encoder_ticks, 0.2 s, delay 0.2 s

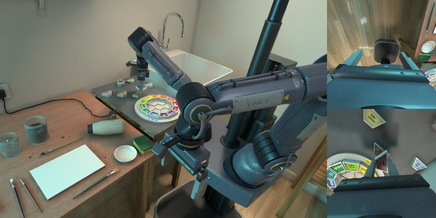R joints 48 38 -70 90 49 61 -89, 41 -660 69, 0 0 -100, -60 -80 0, 34. L joints -26 18 -3 92 -18 78 27, 427 126 278, 0 0 -100, 0 -100 0, 110. Torso joints 456. Base. Camera 715 363 720, -55 -63 -55, -79 60 10
2592,2481,1252,3073,2601,2741,1033,34,1754,2255,2009,3094,1846,2940,2360,110,456,0,0,2048

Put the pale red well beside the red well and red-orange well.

2446,2427,1074,3350,2661,2671,1305,29,1754,2256,2009,3094,1846,2939,2360,110,457,0,0,2048
